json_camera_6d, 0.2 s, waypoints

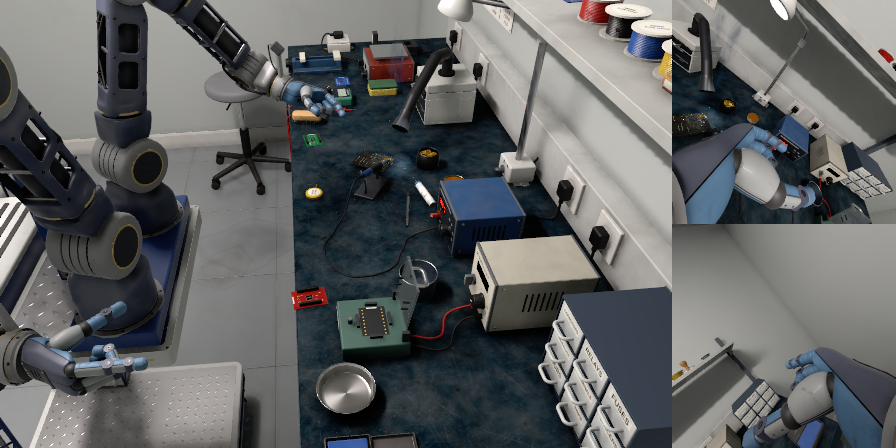R -243 131 634, 86 -35 37, 51 51 -69, 61, tips 13 -11 103, 13 89 104, 5 37 63, -9 34 56. L -15 -239 1157, 48 65 -59, -80 4 -60, 36, tips 13 -6 105, 13 -73 105, 5 -37 62, -9 -34 55. Camera 809, -3 -78 -62
{"right": {"position": [-0.243, 0.131, 0.634], "rotation": [-0.056, -0.782, -0.621, 0.508, 0.513, -0.692], "gripper": 0.061, "thumb": [0.013, -0.011, 0.103], "index": [0.013, 0.089, 0.104], "middle": [0.005, 0.037, 0.063], "ring": [-0.009, 0.034, 0.056]}, "left": {"position": [-0.015, -0.239, 1.157], "rotation": [0.371, -0.757, -0.538, -0.797, 0.038, -0.603], "gripper": 0.036, "thumb": [0.013, -0.006, 0.105], "index": [0.013, -0.073, 0.105], "middle": [0.005, -0.037, 0.062], "ring": [-0.009, -0.034, 0.055]}}

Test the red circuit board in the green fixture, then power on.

{"right": {"position": [-0.243, 0.131, 0.634], "rotation": [-0.058, -0.781, -0.621, 0.508, 0.513, -0.692], "gripper": 0.061, "thumb": [0.013, -0.010, 0.103], "index": [0.013, 0.089, 0.104], "middle": [0.005, 0.037, 0.063], "ring": [-0.009, 0.034, 0.055]}, "left": {"position": [0.012, -0.211, 1.158], "rotation": [0.495, -0.696, -0.520, -0.714, 0.014, -0.700], "gripper": 0.038, "thumb": [0.013, -0.005, 0.104], "index": [0.013, -0.074, 0.105], "middle": [0.005, -0.037, 0.062], "ring": [-0.009, -0.034, 0.055]}}
